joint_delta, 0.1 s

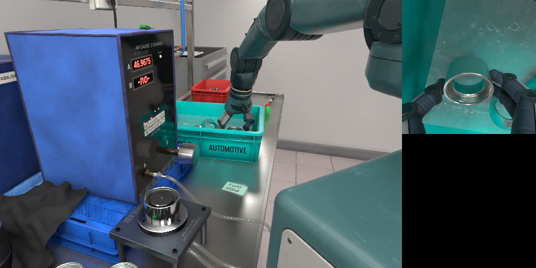R joints 18 -6 82 44 0 41 -90, 680 -147 868, 22 -5 -97, 22 98 0, 46, tips 0 -32 122, 10 29 123, -10 29 123. Torso joints 776. Camera 49 287 1187, 82 -42 -39, -45 -89 0

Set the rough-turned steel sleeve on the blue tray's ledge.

R507480382640490479535485t500529490i500476493m500476493
